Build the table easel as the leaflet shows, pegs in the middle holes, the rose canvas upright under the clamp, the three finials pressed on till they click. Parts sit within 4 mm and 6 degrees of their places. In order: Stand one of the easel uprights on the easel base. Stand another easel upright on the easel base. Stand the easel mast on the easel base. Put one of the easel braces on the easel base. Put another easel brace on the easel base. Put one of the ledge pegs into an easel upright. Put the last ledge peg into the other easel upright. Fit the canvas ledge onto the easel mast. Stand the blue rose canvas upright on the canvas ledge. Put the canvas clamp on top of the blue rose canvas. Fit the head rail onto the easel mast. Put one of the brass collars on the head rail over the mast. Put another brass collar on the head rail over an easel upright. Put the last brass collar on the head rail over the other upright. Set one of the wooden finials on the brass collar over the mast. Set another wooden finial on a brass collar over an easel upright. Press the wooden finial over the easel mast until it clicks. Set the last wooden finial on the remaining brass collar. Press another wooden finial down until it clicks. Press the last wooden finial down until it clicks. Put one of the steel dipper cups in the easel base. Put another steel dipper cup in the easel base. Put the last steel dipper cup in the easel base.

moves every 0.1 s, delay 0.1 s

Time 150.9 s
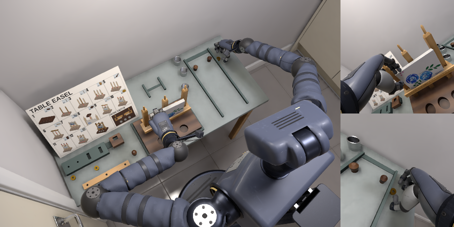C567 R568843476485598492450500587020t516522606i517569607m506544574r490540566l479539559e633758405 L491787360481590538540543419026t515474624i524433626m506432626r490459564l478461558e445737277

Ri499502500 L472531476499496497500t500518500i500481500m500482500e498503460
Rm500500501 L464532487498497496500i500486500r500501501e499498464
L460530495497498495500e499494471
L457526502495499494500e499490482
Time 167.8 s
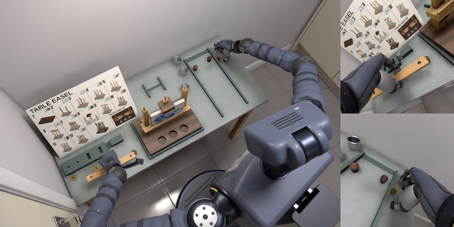C567 R568843476485598492450500587019t516523606i517571607m506544574r490540566l479539559e633758406 L443827329497600496547498412021t516472624i523436625m506436625r490459556l478459551e444729246

L530461518499502502500e496484512
L531462518
L531462518499501501500
L531462518499501501500
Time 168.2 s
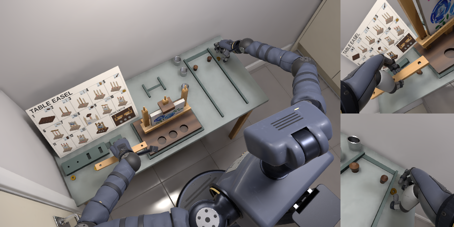C567 R568843476485598492451500587019t516523606i517571607m506544574r490540566l479539559e633758406 L457810336494600495545498411021t516472624i523436625m506436625r490458556l478459551e442723251

L531463519500501501500
L531463520501501501500e500483530
L531464521e501480533
L530464523501500500500e502481533
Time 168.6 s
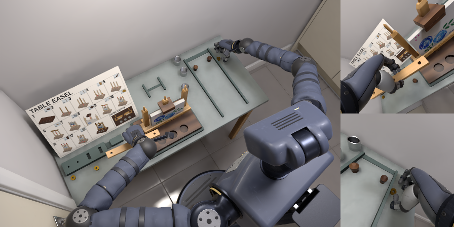C567 R568843476485598492450500587019t516523606i517571607m506544574r490540566l479539559e633758406 L470793345492600495544499410021t516472624i523436625m506436625r490458556l478459551e442716262

L530465524e505481536
L529466526502499499500e508481537
L528468529e509481536
L527470531502499498500e513483537
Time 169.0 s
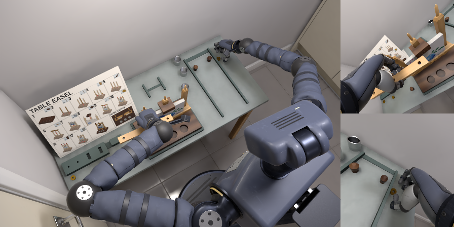C567 R568843476485598492450500587019t516523606i517571607m506544574r490540566l479539559e633758406 L484778355492600497544501410021t516472624i523436625m506436625r490458556l478459551e444708278

L526472535502498498500e514485537
L524475537502497497500e517487537
L520480538501497497500
L515487537501497497500
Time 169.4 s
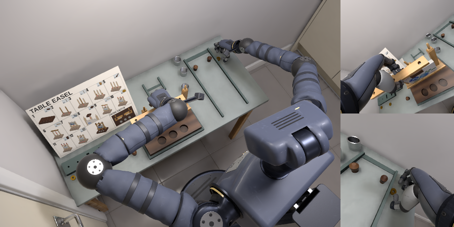C567 R568843476485598492451500587019t516523606i517571607m506544574r490540566l479539559e633758406 L495765371496600499547502412021t516472624i523436625m506436625r490458556l478459551e451701294

L510497530501498497500
L505504520501499498500t500480494i499510497r500499500
L501504509
hold
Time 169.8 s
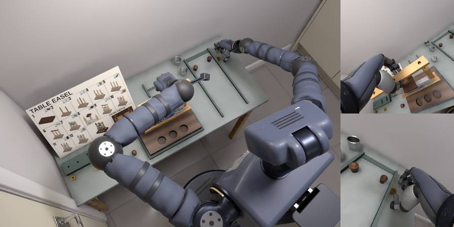C567 R568843476485598492450500587019t516523606i517571607m506544574r490540566l479539559e633758406 L501763384500600500550500413021t516472624i523436625m506436626r490458556l478459551e456702305

L500500499
hold
L500501500
L500505500499499501500
